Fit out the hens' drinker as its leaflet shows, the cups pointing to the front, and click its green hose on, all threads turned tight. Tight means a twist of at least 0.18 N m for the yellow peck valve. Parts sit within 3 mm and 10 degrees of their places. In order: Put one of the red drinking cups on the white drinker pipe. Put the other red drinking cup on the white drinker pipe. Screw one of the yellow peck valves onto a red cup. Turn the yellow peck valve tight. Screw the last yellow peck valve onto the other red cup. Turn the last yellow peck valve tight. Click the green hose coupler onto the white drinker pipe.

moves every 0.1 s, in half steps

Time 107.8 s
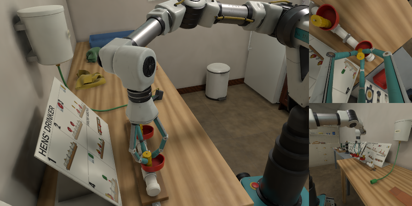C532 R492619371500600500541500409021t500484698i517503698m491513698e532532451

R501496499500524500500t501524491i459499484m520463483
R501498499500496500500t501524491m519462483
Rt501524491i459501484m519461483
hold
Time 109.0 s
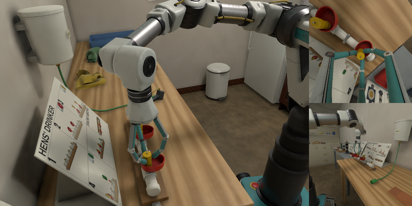C532 R492619371500600500538500408027t500481698i519505699m487515699e532532451

R503492497500504500500t500493500i504505500m492501500
R504478499t500494501i504507500m491500500
R504460502m493499500
R504446510
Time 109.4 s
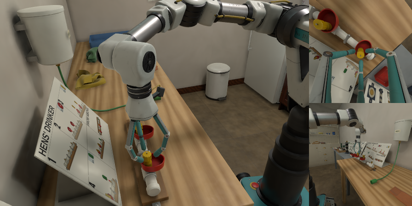C532 R492615372500600500537500407039t500474699i523512699m478514699e532531451

R503444530501500499500i500501501m499499501
R501452567502498493500
R501464605502494487500i499501500m499499500
R500480636504490480500
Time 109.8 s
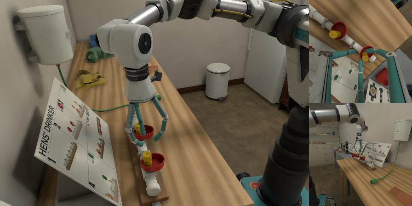C532 R492608383504600501539499408039t500474699i523513699m477513699e532526459

R501490651504488475500t500497501i501501500m498501500
R502500659504486472500i502501500
R500508660504486472500t500498500
R502514661504486472500
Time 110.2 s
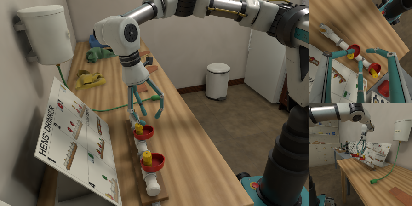C532 R493609409518598503545494411044t500472700i524514699m476514700e531528478

R502518661504486472500
R502522661503486470500
R500524660503486470500e510532575
R502528659503488470500e510532567
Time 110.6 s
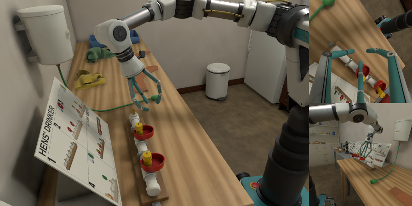C532 R494612436534594506550487415044t500472699i524514699m476514700e532533494

R502530659501488472500e510534561
R502534659501488472500e512534554
R502536659501488472500e509540546
R502542656501488472500
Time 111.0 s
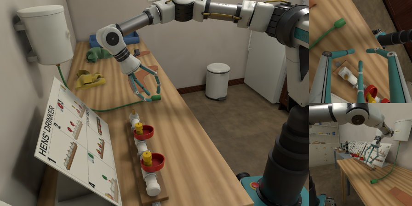C532 R495618462548587508553479418044t500472699i524514699m476514700e534537504

R502544653500488473500
R502550650498488474500
R503552636498490477500
R504554616501492483500
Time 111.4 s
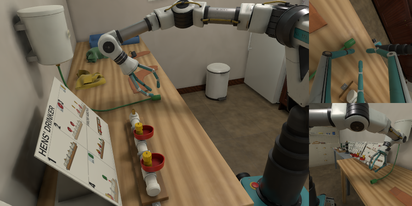C532 R495626486559580510554470422044t500472699i524514699m476514700e535545509

R503550586
R505542555502496496500
R504530528
R504516510
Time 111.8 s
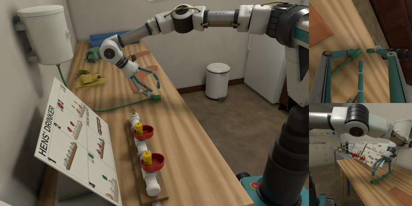C532 R496632496562578512555468423044t500472699i524514699m476514700e535551510

hold
hold
hold
R501504499
R501512499
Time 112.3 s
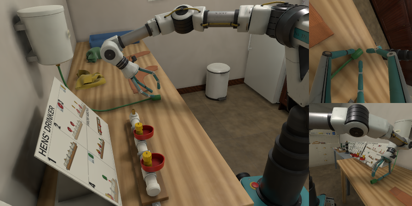C532 R496633496562578512555469423044t500472699i524514699m476514700e535551510

R503524497
R504534499
R504536499
R504532499
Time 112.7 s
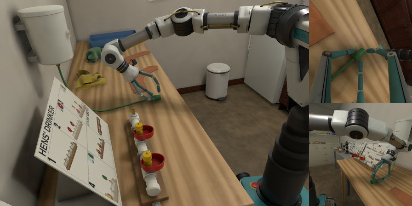C532 R496638496562578512555469423044t500472699i524514699m476514700e535555509

R503524497
R501514499t500503500i498499500m503498500
Rt500508500i493496500m507495500
Rt500503500i498499500m501499500
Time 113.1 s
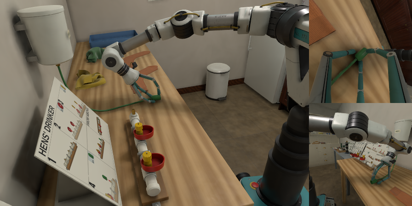C532 R495641496562578512555469422038t500476699i524513700m479512700e534557508

Rt500504498i490495497m507496497
hold
Rt500502499
R503502497
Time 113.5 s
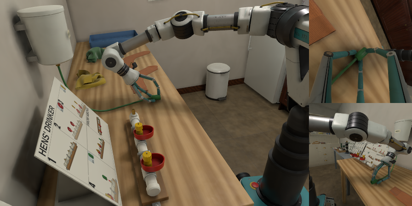C532 R496642496562578512555468423034t500478698i524512699m482510698e534557507

hold
R503500497
R503494497
R503484497
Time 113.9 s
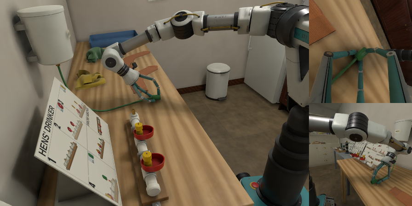C532 R496642496562578512555468423033t500478698i524511699m483510698e534557507

R503468497i491497498
R504454499t500505499i494496499m507496499
R504452499t500508499m509494498
R504460499t500509498i497496500m510493497
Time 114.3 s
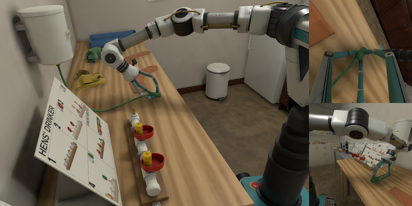C532 R496636496561578512555469423027t500479698i517509698m484511698e535553509

R503476497t500510497i493495498m511490496
Rt500512497i491494498m511488496
R503492497t500513497i490494497m512486495
Rt500514496i489493497m514485494
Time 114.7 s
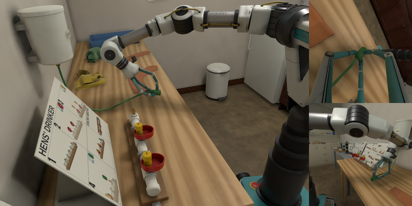C532 R496634496561578512555469423025t500480698i516508698m485510698e535552510

Rt500515495i489493496m516484493
Rt500516495i488492496m517483492
Rt500517494i487491495m518482491
Rt499518494i486490494m519481490
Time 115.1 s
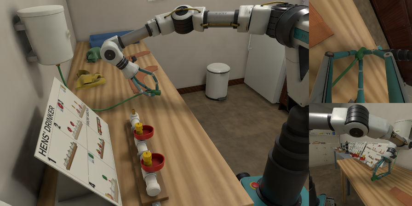C532 R496633496562578512555469423025t500480698i516508698m484510698e535552510

hold
Rt499519494m519480490
hold
hold
R503482489500502503500
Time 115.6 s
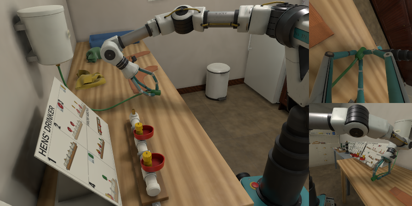C532 R496633496562578512555469423024t500480698i515507698m485510698e535552510

R498468477498502510500t499520494i487491495m519479490
R492452456493500531500
R489444434491500552500t499520494i488492496m519478490e544424574
R487438415486500570500t499523492i485490494m522476488e561414593
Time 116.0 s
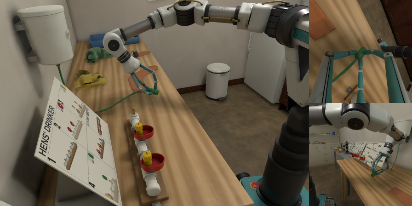C532 R493627489546588510560477423024t500480698i515507698m484509698e538545516

R486438402482502581500t499526490i482488492m526475485
R483442393480502584500t499529489i480486491m529473483
R482448389479502587500t499527490
R481454387479502587500t499525491m529472483
